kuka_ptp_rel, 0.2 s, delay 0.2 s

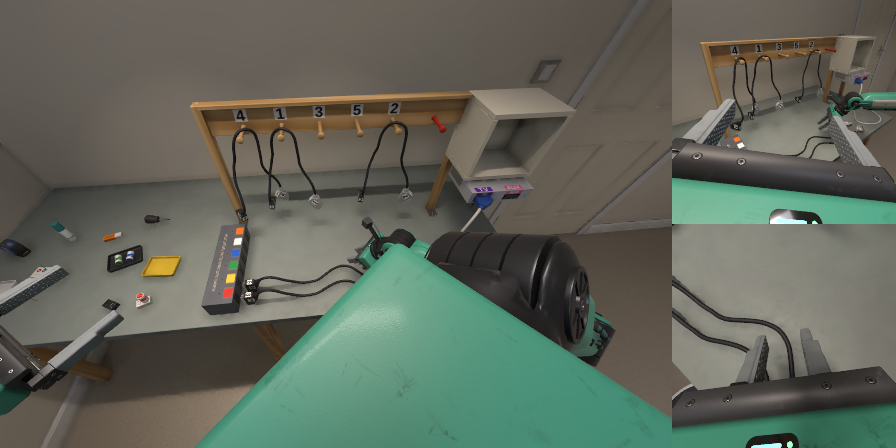R joints -37 35 16 118 -140 45 -5, 391 -456 92, 63 8 -77, 13 -99 1, 38. L joints 15 18 -6 130 86 -69 139, 471 71 471, 24 -97 -7, -96 -23 -16, 110. Torso joints 774. Camera 106 -58 803, 45 -48 -75, -73 -68 0

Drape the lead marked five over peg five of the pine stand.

R: PTP_REL {A1 1.50, A2 -0.65, A3 -1.64, A4 -2.15, A5 -0.68, A6 -1.03, A7 -0.73}
